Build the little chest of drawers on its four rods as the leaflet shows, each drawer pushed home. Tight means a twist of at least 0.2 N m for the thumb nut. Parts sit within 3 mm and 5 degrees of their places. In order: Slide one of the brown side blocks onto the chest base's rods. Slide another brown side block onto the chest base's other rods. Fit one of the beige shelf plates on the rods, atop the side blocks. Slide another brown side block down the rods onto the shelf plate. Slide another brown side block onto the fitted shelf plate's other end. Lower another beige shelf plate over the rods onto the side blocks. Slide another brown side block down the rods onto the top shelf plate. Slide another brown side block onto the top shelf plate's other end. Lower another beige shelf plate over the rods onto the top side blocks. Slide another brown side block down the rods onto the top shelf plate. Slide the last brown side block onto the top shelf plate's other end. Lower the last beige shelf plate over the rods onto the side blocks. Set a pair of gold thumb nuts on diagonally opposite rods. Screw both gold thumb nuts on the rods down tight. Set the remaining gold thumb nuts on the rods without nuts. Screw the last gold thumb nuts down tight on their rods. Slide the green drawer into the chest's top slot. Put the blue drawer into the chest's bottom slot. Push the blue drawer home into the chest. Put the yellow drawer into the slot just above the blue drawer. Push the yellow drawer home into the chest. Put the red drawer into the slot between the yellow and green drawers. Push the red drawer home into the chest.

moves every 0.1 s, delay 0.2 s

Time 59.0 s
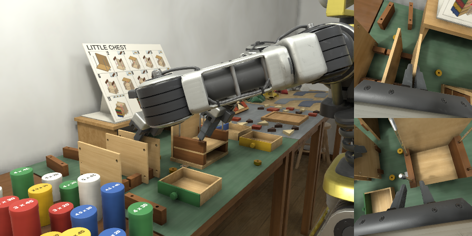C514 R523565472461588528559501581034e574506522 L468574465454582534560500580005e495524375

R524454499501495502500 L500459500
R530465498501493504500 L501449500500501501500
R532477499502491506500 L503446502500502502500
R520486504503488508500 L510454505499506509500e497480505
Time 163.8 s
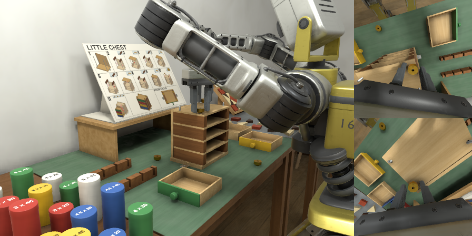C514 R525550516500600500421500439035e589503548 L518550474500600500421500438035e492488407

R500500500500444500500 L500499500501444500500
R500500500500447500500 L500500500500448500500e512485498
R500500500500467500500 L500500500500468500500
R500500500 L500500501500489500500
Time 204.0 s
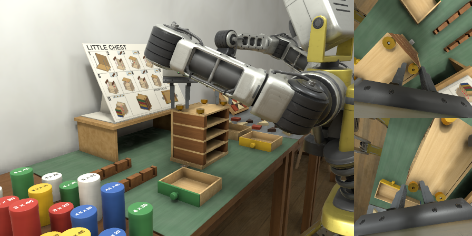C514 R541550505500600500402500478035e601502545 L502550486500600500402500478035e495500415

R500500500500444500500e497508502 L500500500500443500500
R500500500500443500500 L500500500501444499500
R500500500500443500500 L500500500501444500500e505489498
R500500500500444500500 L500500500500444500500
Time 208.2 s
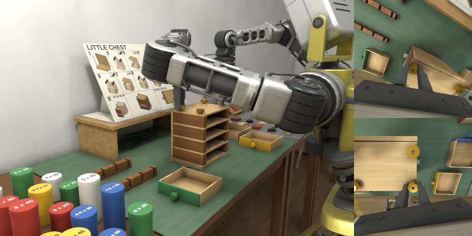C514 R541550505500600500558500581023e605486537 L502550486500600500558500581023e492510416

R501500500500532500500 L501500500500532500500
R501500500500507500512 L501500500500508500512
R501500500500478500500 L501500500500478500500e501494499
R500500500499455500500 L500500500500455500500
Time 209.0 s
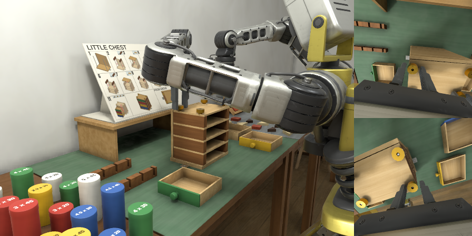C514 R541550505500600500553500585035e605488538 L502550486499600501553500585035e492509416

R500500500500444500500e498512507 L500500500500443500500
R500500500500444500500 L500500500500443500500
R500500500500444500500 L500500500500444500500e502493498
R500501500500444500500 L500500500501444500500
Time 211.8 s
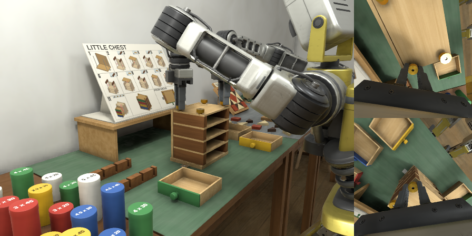C514 R541550505500600500518500402023e598510547 L503550486500600500518500402023e499493414

R500500500500556500500 L500500500500556500500
R500500500500557500500e504489498 L500500500500557500500
R500500500500556500500 L500500500500557500500
R500500501500556500500 L500500501500556500500e496509501
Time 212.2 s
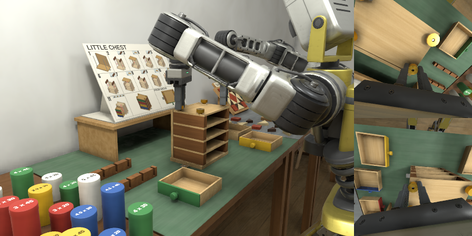C514 R541550504500600500448500415023e599506546 L502550486500600500448500415023e496497414

R500500501500556500500 L500500501500556500500
R500500501500556500500e505488497 L500500501500556500500e497507502
R500500501500557500500 L500500501500556500500
R501500501500557500500 L500500501500556500500
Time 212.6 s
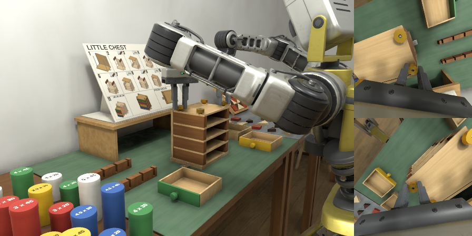C514 R541550504500600500401500483023e601501545 L502550486500600500401500484023e494501415

R501500501500556500500e505488496 L501500501500556500500e498507502
R501500501500556500500 L501500501500557501500
R501500501500556500500 L501501501500557501500
R501500501500556500500e504487494 L501501501500556500500e499506502
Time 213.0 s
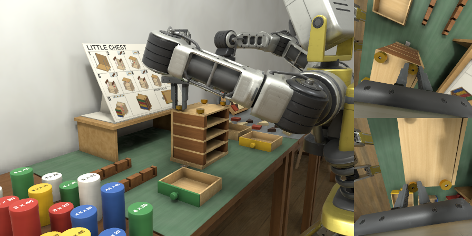C514 R541550504500600500430500572023e602496543 L502550486500600500430500572023e493505415

R501500501500556500500 L501501501500556500500
R501501500500556500500 L501501501500557500500
R501501500500556500500 L501501500500557501500e499504501
R501501500500557500500e504485491 L501501500500556501500
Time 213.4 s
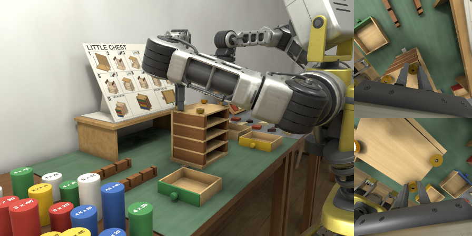C514 R541550505500600500508500600023e604491540 L502550486500600501509499600023e492509416

R501501500500557500500 L501501500500556500500
R501501500500556500500 L501501500499556500500
R501501500500552500500e503486490 L501501500499553500500
R501501500500532500500 L501501500500533500500
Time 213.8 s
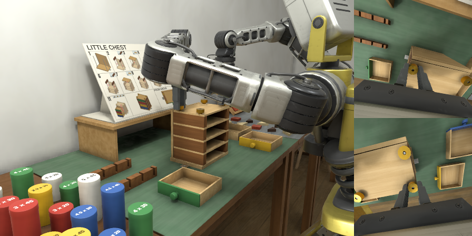C514 R541550505500600500575500567023e605485536 L502550486500600501574500567023e492511416

R501500500500507500512 L501501500500507500512
R501500500500478500500 L501501500500478500500
R500500500500455500500 L500500500500455500500e502492500
R500500500500445500500 L499499500500445500500
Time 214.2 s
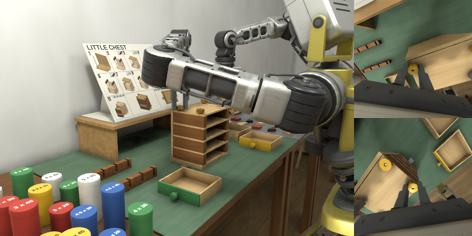C514 R541550505500600500592500539035e606484535 L502551486500600501592500540035e491512417

R500500500500444500500e498513509 L500499500500444500500
R500500500500444500500 L500500500500444500500
R499500500500443500500 L500500500500444500500e502492498
R500500500500444500500 L500500500500444500500
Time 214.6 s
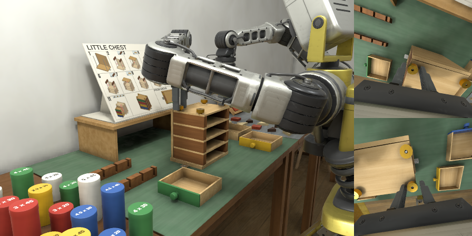C514 R541550505500600500534500594035e604490539 L502550486499600500534500594035e492509416

R500500500500444500500 L500500500500443500500
R500500500500444500500e497511505 L500500500500443500500e502493498
R500501500500444500500 L500500500500444500500
R500500500500444500500 L500500500500444500500
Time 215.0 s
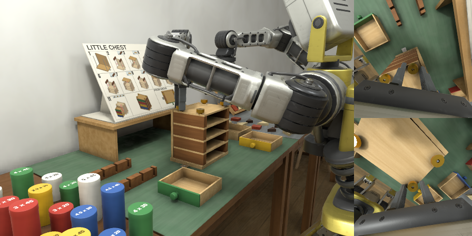C514 R541550505500600500451500587035e603496542 L503551486500600500451500587035e493506416

R500500500500444500500e497510504 L500500500500444500500e503491498
R500500500500444500500 L500500500501444500500
R500500499500444500500 L500500499501444500500
R500501500500444500500e497510503 L499500500500444500500e503491498
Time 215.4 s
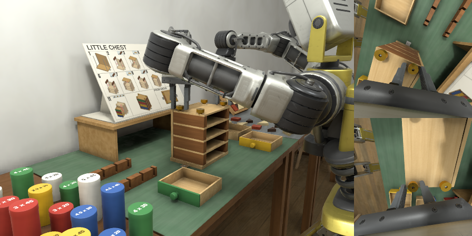C514 R541550505500600500402500520035e601501544 L502551486500600500402500520035e494502415

R500500500500443500500 L500500500500444500500
R500500500500443500500 L501499500500444500500e505490499
R500500500500444500500 L500500500500444499500
R500500500500444500500e497508502 L500500500501443500500e505490499
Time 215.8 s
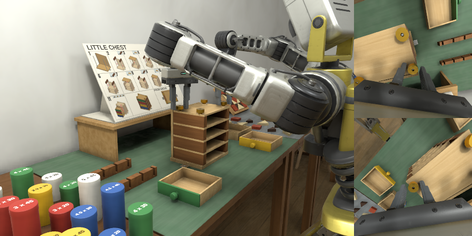C514 R541550505500600500421500439035e600506546 L503551486499600500420500439035e496498414

R500500500500444500500 L500500500501443500500
R500500500500444500500 L500499500500444500500e506489499
R500500500500448500500 L500500500500448500500
R500500500501468500500 L500500500500468500500
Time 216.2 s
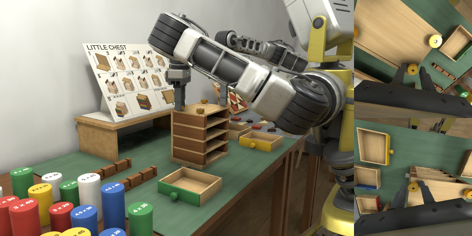C514 R541550505500600499494499400035e598510547 L502551486500600501494501400035e498494414

R500501500501489500465 L500500500500489500465
R500500500500498500500
R500500500
hold
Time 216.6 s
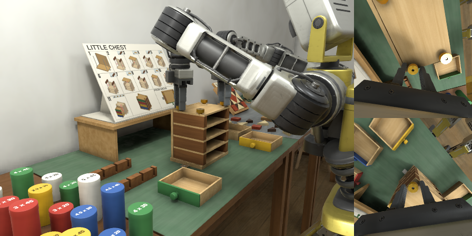C514 R541551505500600500533500406023e598511547 L502550486500600500533500406023e499493414

R500500500500504500500 L500500500500504500500
R500500500500524500500e504493500 L500500500500524500500
R500500500500545500500 L500500500500545500500
R500500500500555500500 L500500500500554500500e495509500
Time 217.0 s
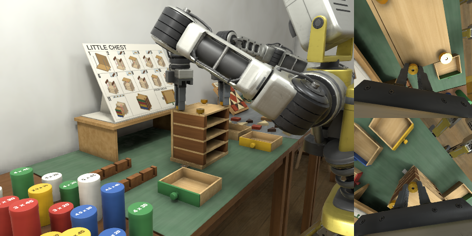C514 R541551505500600500526500404023e598510547 L502550486500600500526500404023e498493414

R500500500500556500500 L500500500500556500500
R500500500500556500500 L500500500500557500500e496508502
R500500501500556500500 L500500500500556500500
R500500501500556500500e505489498 L500500500499556500500
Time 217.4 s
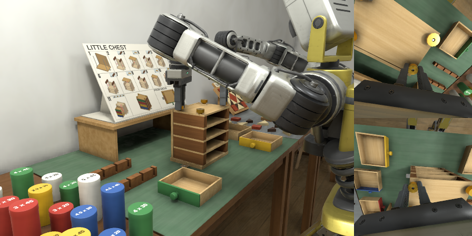C514 R541551504500600500448500415023e599506546 L502551486500600500448500415023e496498414

R500500501500557500500 L500500500499556500500
R500500501500557500500 L500500501500556500500e497508502
R500500501500556500500 L500501501500556500500
R501500501500556500500e505487496 L500501501500557500500
